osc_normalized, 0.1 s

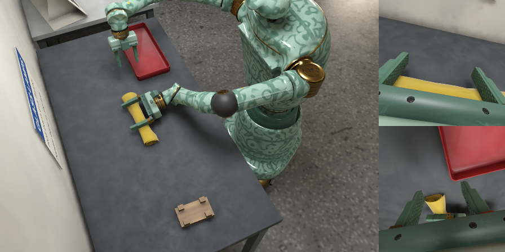R 660 -235 105, -1 26 -97, -100 1 1, 65. L 737 -7 38, 98 0 -21, 0 -100 -1, 110. Base. Camera 834 832 1149, -22 -52 -82, -92 39 0

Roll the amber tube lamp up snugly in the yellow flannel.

[0.000, 0.000, 0.000, 0.000, 0.000, 0.000, -0.17, 0.004, 0.003, 0.012, 0.000, 0.000, 0.000, -1.00, 0.000, 0.000, 0.000]
